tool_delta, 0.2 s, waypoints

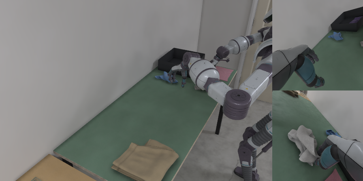R 626 1043 1912, 0 100 1, -98 0 -20, 0, tips 20 48 153, 31 64 155, 5 61 153. L 275 838 1469, 0 100 0, 61 0 -79, 70, tips 22 -13 153, 30 -103 155, 6 -103 155. Base. Camera 1905, -1 52 85, 100 2 0

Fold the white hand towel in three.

R501501471500500500500t506535484i497474487m501492496 L500500500500500500501t500500500i500500500m500500500 B500500500
